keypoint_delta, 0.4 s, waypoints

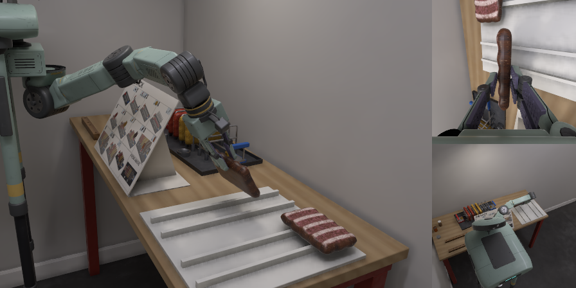R 40 348 884, 43 86 27, -73 51 -46, 25. Base. Camera 505, 2 34 94, 100 -5 0

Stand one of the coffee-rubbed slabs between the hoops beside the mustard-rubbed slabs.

R515435569444520519468505506 B500500500
